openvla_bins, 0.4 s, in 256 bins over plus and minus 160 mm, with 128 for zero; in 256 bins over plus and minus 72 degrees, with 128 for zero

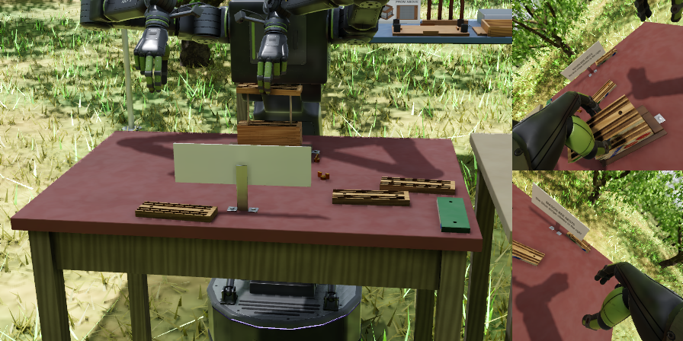R -244 -222 1887, 2 95 32, -15 32 -93, 69, tips 15 5 125, 24 89 126, 6 89 126, -10 40 66, -21 39 60. L 28 -224 1983, 0 94 35, 15 -34 93, 50, tips 15 -12 124, 23 -77 125, 7 -77 125, -10 -43 56, -22 -42 51. Base. Camera 616, -2 -95 -32

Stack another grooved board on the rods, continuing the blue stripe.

128 128 128 128 128 128 185 128 128 128 128 128 128 128 128 128 128 128 128 128 128 128 128 135 131 128 128 128 95 128 128 128 128 128 128 128 128 128 128 128 128 128 128 128 128 128 128
